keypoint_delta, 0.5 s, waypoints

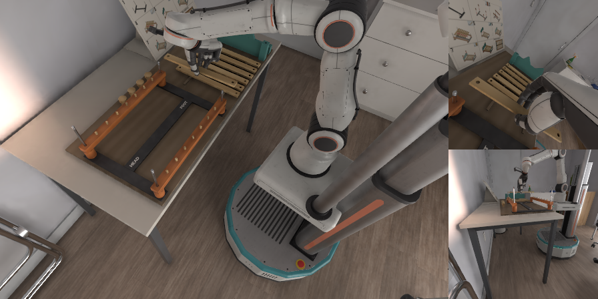R -43 692 814, 2 100 5, 44 -5 89, 22, tips 21 46 176, 33 88 178, 8 89 178, -14 60 80, -31 60 72. Base. Camera 1617, 7 84 54, 100 -8 0

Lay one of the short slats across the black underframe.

R447482428508498515496500488t504535487i497482494m500484493r500502499l501500500
